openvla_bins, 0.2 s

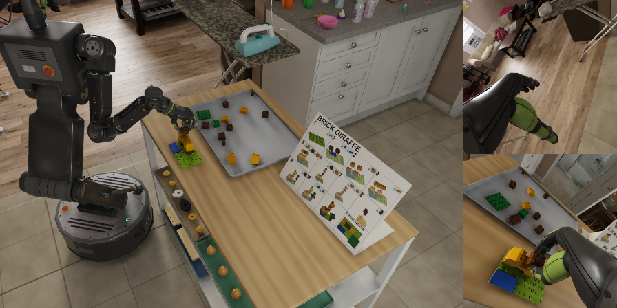R -196 -106 1502, 1 73 69, 89 -32 33, 26, tips 15 26 124, 23 67 125, 6 67 125, -10 43 56, -22 42 51. L -898 -697 1808, 0 73 69, -20 67 -71, 96, tips 15 12 123, 21 -106 124, 4 -106 125, -13 -107 122, -28 -104 102. Base. Camera 1070, 0 -73 -69

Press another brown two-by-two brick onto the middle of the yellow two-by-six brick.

129 128 129 128 128 128 29 128 128 128 128 128 128 128 128 128 128 128 128 128 128 128 128 128 128 128 128 128 255 128 128 128 128 128 128 128 128 128 128 128 128 128 128 128 128 128 128
